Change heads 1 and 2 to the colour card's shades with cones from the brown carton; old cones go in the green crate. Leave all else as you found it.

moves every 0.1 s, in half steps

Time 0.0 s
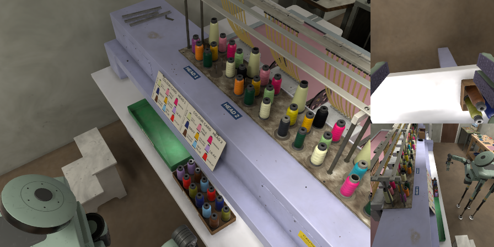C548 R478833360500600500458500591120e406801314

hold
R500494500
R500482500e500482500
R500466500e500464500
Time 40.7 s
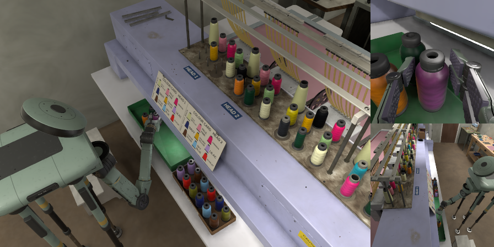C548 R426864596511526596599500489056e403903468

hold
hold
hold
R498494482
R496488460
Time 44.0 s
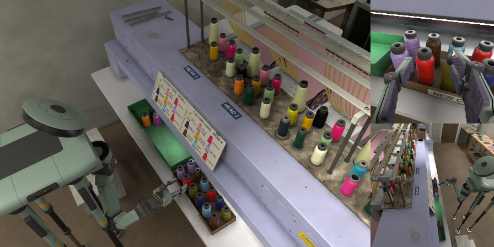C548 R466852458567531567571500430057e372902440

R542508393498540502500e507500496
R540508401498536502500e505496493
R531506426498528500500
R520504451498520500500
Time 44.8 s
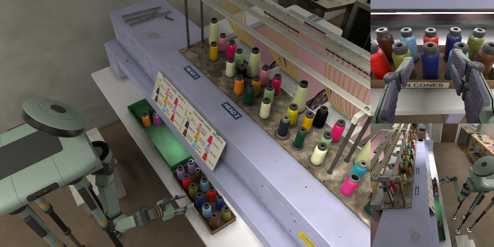C548 R475854438582533548550500414057e373902439

R512508508500500500496
R526516517
R540524526
R548530533
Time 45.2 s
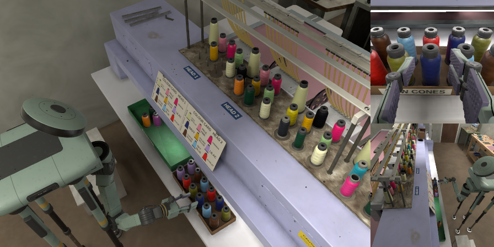C548 R481858442581533548551500414053e375903441

R548530533
R545524529
R538518525
R529512518
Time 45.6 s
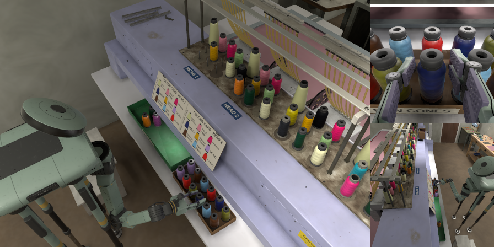C548 R490862448581533548551500414053e378903444

R514506509
hold
hold
R500500500500500500467
hold
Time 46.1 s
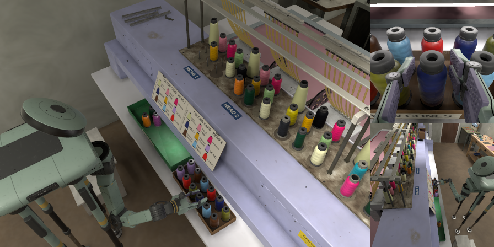C548 R491863449582533548551500414052e379904444

hold
hold
hold
hold
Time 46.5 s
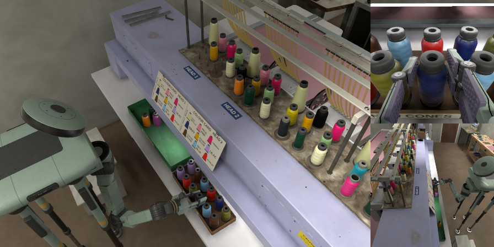C548 R491863449581533548551500414042e379904444

R500498500
R500482500
R500462500e503482458
R498440498e509470437
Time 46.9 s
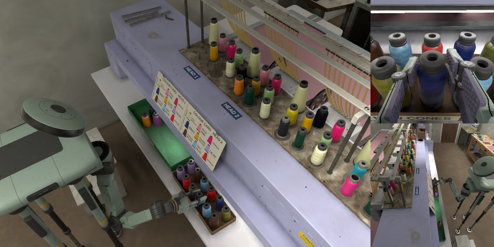C548 R492859449581533548551500414042e379902439

R493424495e515462429
R486414493e517456427
R481414490e521456438
R483432489e519466457
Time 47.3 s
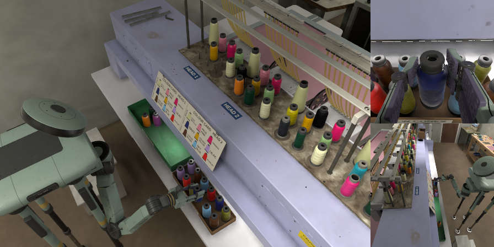C548 R489841447581533548550500414042e383892424

R488454492
R495476497
hold
R500500500
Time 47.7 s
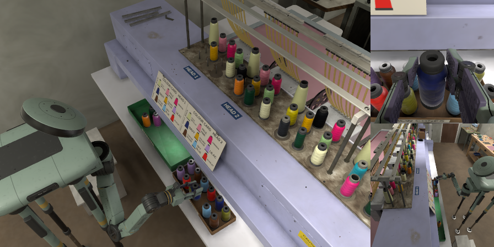C548 R487835447581533548551500414042e385889419

hold
hold
hold
R497486513
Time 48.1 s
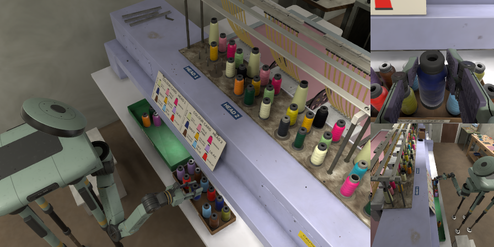C548 R487835447581533548551500414042e385889420

R492470530
R487448554500500498500
R485428573502498498500
R481418584502498498500
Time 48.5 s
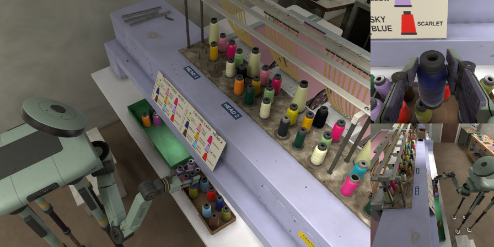C548 R484822459581532548551500414042e391882414

R480414586501498496500
R480412588
R480414588503498497500
R480414588503496497500
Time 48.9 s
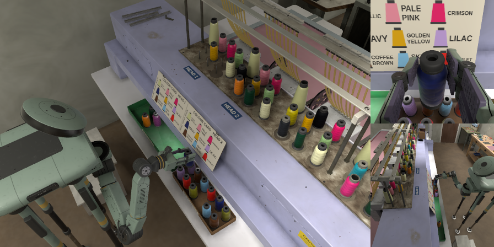C548 R480803479582530549552500414042e406863405

R480414588503496495500
R480416586
R480414588502498498500
R480412588502498498500
